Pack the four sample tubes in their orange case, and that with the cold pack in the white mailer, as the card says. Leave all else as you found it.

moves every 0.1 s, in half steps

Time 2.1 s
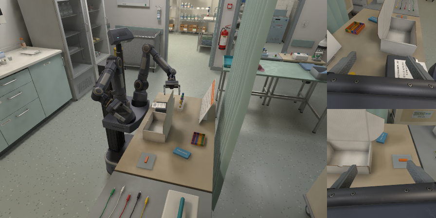C533 R448681505582553478482488402110e413625591 L522695606501542409400503500110e467628697

R498500501 L498500501500500500460
L508502516505496502460
L521506541512490503460
L538508568520482504500
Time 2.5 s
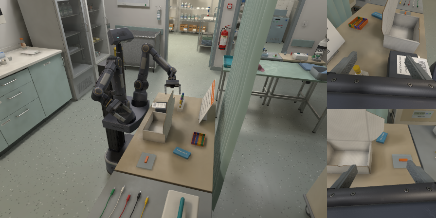C533 R448681505582553478482488402110e413625591 L525696611505547412400501495099e466628698

L549512587525476506460
R500498500 L556516597525472506460
L557516599520472506460
L554516598515472504500
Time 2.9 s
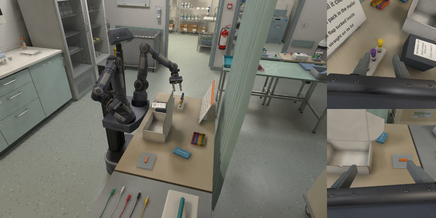C533 R448681505582553478482488402110e413625591 L538699632519562424403499475042e460629701

L552520597512472503500
L542522582510478502500
L532522560507486501500
L520516535504490500500
